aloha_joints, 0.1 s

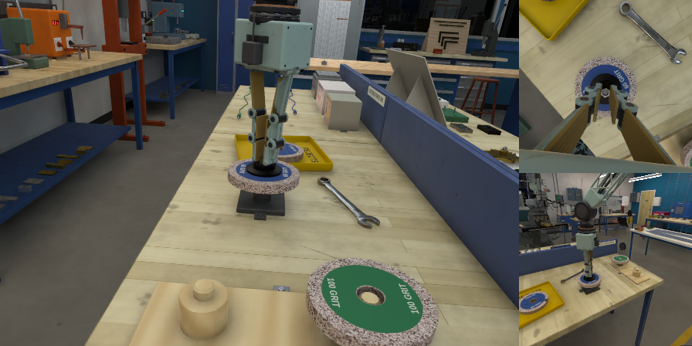R joints 51 42 95 0 43 171, 549 -641 119, 0 0 -100, -66 -75 0, 17. Torso joints 146. Base. Camera -151 -644 358, 92 2 -38, 4 -100 6
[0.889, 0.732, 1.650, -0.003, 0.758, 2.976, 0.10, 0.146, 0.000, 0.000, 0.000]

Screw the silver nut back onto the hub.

[0.890, 0.731, 1.652, -0.003, 0.756, 2.970, 0.16, 0.146, 0.000, 0.000, 0.000]
